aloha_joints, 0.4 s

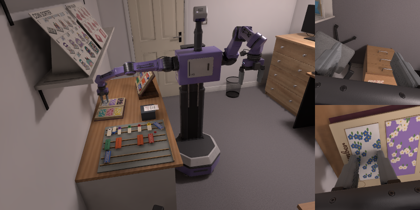R joints 123 84 -85 47 82 -78 -99, -76 -812 45, 0 0 -100, 4 100 0, 36. L joints 144 -4 15 54 30 -109 49, 588 139 410, 0 0 -100, 0 100 0, 94. Torso joints 740. Base. Camera 1535 -436 884, -86 5 -51, 10 99 -8
[2.511, -0.070, 0.255, 0.949, 0.517, -1.903, 0.860, 1.00, 2.150, 1.459, -1.485, 0.812, 1.423, -1.365, -1.729, 0.39, 0.740, 0.000, 0.000, 0.000]

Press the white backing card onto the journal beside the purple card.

[2.510, -0.073, 0.256, 0.946, 0.519, -1.905, 0.864, 1.00, 2.157, 1.487, -1.452, 0.779, 1.376, -1.343, -1.717, 0.39, 0.740, 0.000, 0.000, 0.000]
